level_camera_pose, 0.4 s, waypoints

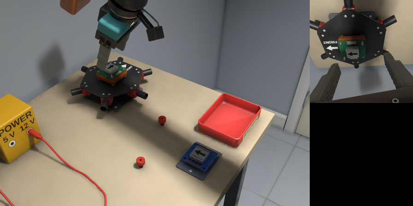R -107 390 646, -32 92 22, -44 6 -89, 72. Camera 1329, -2 64 77, 100 2 0
R473598412468592522456506411072

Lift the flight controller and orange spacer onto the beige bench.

R471613419464590526441500419072
